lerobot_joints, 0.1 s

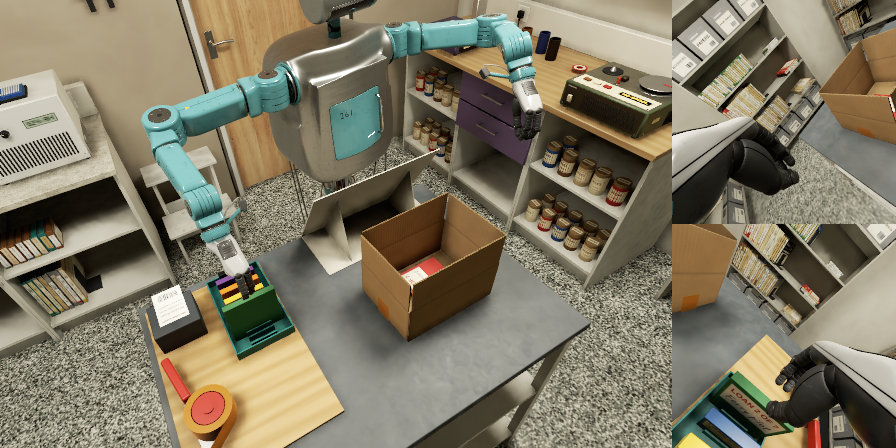R joints 93 103 -101 100 82 -42 10, 381 -586 193, 0 0 -100, 99 -16 0, 25, tips 15 27 124, 21 66 125, 4 67 125. L joints 98 52 -83 99 76 -62 27, 558 212 332, 8 -4 -100, -91 40 -9, 6, tips 15 -36 124, 21 -57 125, 4 -57 125. Torso joints 407. Base. Camera 1036 -762 972, -59 42 -69, 63 77 -7
{"right_j1.pos": 93.1, "right_j2.pos": 102.6, "right_j3.pos": -100.9, "right_j4.pos": 99.6, "right_j5.pos": 82.1, "right_j6.pos": -42.0, "right_j7.pos": 9.8, "right_grip.pos": 26, "right_thumb_x.pos": 15.1, "right_thumb_y.pos": 26.9, "right_thumb_z.pos": 124.3, "right_index_x.pos": 20.9, "right_index_y.pos": 66.4, "right_index_z.pos": 125.3, "right_middle_x.pos": 4.2, "right_middle_y.pos": 66.6, "right_middle_z.pos": 124.9, "left_j1.pos": 97.6, "left_j2.pos": 51.8, "left_j3.pos": -82.5, "left_j4.pos": 99.4, "left_j5.pos": 76.3, "left_j6.pos": -61.9, "left_j7.pos": 27.4, "left_grip.pos": 6, "left_thumb_x.pos": 15.3, "left_thumb_y.pos": -36.2, "left_thumb_z.pos": 124.4, "left_index_x.pos": 21.1, "left_index_y.pos": -57.2, "left_index_z.pos": 125.4, "left_middle_x.pos": 4.3, "left_middle_y.pos": -57.4, "left_middle_z.pos": 125.5, "t1.pos": 407.5, "forward.pos": 0.0, "left.pos": 0.0, "turn_left.pos": 0.0}

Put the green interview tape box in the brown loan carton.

{"right_j1.pos": 91.7, "right_j2.pos": 101.6, "right_j3.pos": -103.0, "right_j4.pos": 98.7, "right_j5.pos": 81.6, "right_j6.pos": -38.6, "right_j7.pos": 10.5, "right_grip.pos": 26, "right_thumb_x.pos": 15.4, "right_thumb_y.pos": 27.3, "right_thumb_z.pos": 124.7, "right_index_x.pos": 20.9, "right_index_y.pos": 66.7, "right_index_z.pos": 125.9, "right_middle_x.pos": 4.2, "right_middle_y.pos": 66.7, "right_middle_z.pos": 124.9, "left_j1.pos": 97.6, "left_j2.pos": 51.7, "left_j3.pos": -82.5, "left_j4.pos": 99.3, "left_j5.pos": 76.4, "left_j6.pos": -62.0, "left_j7.pos": 27.4, "left_grip.pos": 6, "left_thumb_x.pos": 15.4, "left_thumb_y.pos": -36.3, "left_thumb_z.pos": 124.7, "left_index_x.pos": 20.7, "left_index_y.pos": -57.3, "left_index_z.pos": 125.5, "left_middle_x.pos": 4.3, "left_middle_y.pos": -57.4, "left_middle_z.pos": 125.6, "t1.pos": 407.3, "forward.pos": 0.0, "left.pos": -0.1, "turn_left.pos": 0.0}
